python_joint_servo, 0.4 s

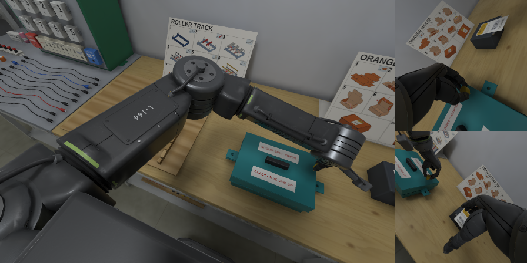R joints 46 122 -54 128 109 -37 -6, 356 -423 243, 0 0 -100, 97 25 0, 81, tips 13 -10 103, 18 89 104, 3 90 105, -11 90 102, -24 88 86. L joints 89 -8 -103 83 54 -62 74, 470 -206 126, -1 0 -100, -86 51 1, 10, tips 12 -28 105, 20 -50 105, 5 -50 105, -8 -36 47, -19 -35 43. Torso joints 723. Base. Head 23 52. Camera 122 26 586, 56 24 -79, 39 -92 0
right.servo_j([0.799, 2.123, -0.949, 2.230, 1.894, -0.646, -0.103])
right.gripper.move(0.081)
right.move_thumb(0.013, -0.010, 0.103)
right.move_index(0.018, 0.089, 0.104)
right.move_middle(0.003, 0.090, 0.105)
right.move_ring(-0.011, 0.090, 0.102)
right.move_little(-0.024, 0.088, 0.086)
left.servo_j([1.551, -0.138, -1.802, 1.456, 0.945, -1.086, 1.293])
left.gripper.move(0.010)
left.move_thumb(0.012, -0.028, 0.105)
left.move_index(0.020, -0.050, 0.105)
left.move_middle(0.005, -0.050, 0.105)
left.move_ring(-0.008, -0.036, 0.047)
left.move_little(-0.019, -0.035, 0.043)
torso.move(0.723)
base.move(0.000, 0.000, 0.000)
head.move(0.399, 0.909)

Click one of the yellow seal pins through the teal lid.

right.servo_j([0.800, 2.124, -0.945, 2.230, 1.896, -0.649, -0.101])
left.servo_j([1.334, -0.239, -1.702, 1.316, 0.760, -1.158, 1.220])
left.gripper.move(0.000)
left.move_thumb(0.014, -0.043, 0.099)
left.move_index(0.019, -0.043, 0.103)
left.move_middle(0.005, -0.043, 0.102)
left.move_little(-0.018, -0.035, 0.042)
torso.move(0.722)
